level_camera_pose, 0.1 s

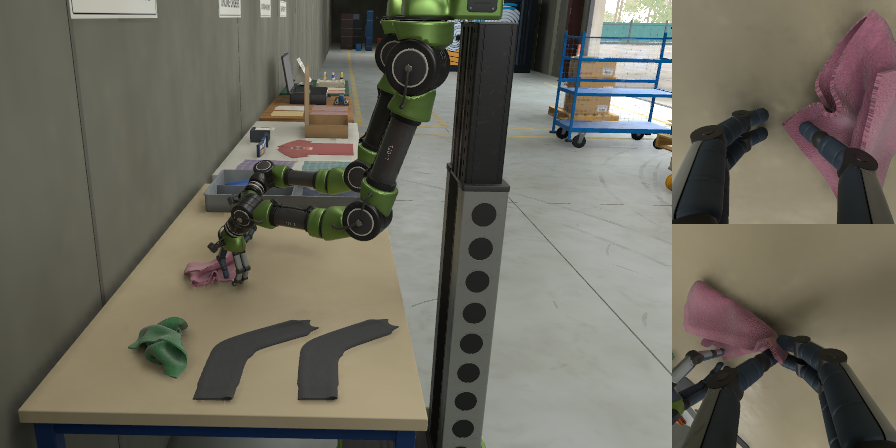R -287 676 1825, -16 91 -39, 35 42 84, 0, tips 0 -9 144, 12 1 146, -12 1 145. L -288 716 1612, -5 100 4, -74 -6 67, 34, tips 0 26 146, 12 -25 147, -12 -25 147. Base. Camera 1556, 1 32 95, 100 -2 0
R428669706484591461535542584000t500500500i500500500m500500500 L428679653495600504426494567034t500500500i500500500m500500500 B500500500

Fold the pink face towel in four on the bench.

Rt500525485i500481489m500482490 L428680653495600504426494567034t500499500
